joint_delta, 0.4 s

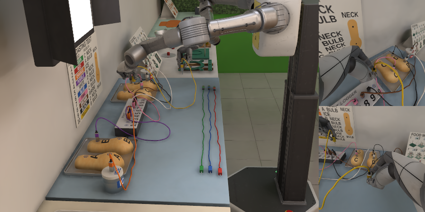R joints 74 64 -116 140 -4 -66 152, 497 -126 147, 14 47 -87, 97 -26 2, 1, tips 17 38 134, 17 62 135, 7 49 68, -12 47 60. L joints 78 55 -90 89 112 -22 24, 730 124 173, -22 -53 -82, -93 38 0, 1, tips 16 -38 134, 17 -62 136, 7 -49 68, -11 -47 60. Torso joints 808. Base. Camera 372 1857 801, 12 -90 -41, -99 -11 -5

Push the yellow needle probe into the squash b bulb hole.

R466523527485453549542499t502521492i504478491m500499500r500500500 L455470514464491515473499t502481493i504521492m500500500r500500500 T499 B500500500
